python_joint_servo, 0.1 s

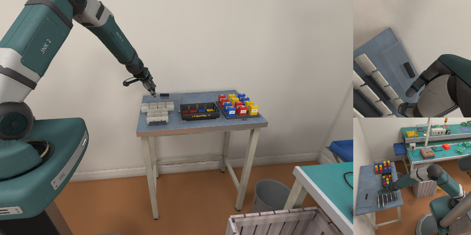R joints -65 41 97 -5 -29, 340 595 119, 36 7 -93, 3 100 8, 5, tips 15 33 124, 15 61 125, 6 44 74. Torso joints 641. Base. Camera 411 -348 497, 4 87 -49, 100 -7 -3
arm.servo_j([-1.136, 0.722, 1.696, -0.082, -0.514])
arm.gripper.move(0.005)
arm.move_thumb(0.015, 0.033, 0.124)
arm.move_index(0.015, 0.061, 0.125)
arm.move_middle(0.006, 0.044, 0.074)
torso.move(0.641)
base.move(0.000, 0.000, 0.000)

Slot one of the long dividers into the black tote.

arm.servo_j([-1.136, 0.700, 1.696, -0.060, -0.514])
arm.gripper.move(0.006)
arm.move_thumb(0.015, 0.032, 0.125)
arm.move_index(0.015, 0.062, 0.126)
torso.move(0.615)
